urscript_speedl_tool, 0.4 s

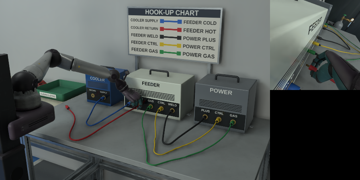R -1 666 1727, 11 94 33, 87 7 -49, 13, tips 16 32 124, 24 61 125, 6 59 125, -10 43 56, -22 42 50. Base. Camera 1547, -1 31 95, 100 2 0

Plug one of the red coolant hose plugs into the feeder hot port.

speedl(in_tool([0.004, 0.003, 0.003, 0.08, 0.10, -0.21]), a=5)
rq_move(255)
set_thumb([-0.002, 0.000, 0.001])
set_index([0.000, 0.000, 0.000])
set_middle([0.000, 0.000, 0.000])
set_ring([0.000, 0.000, 0.000])
set_little([0.000, 0.000, 0.000])
set_base([0.000, 0.000, 0.000])
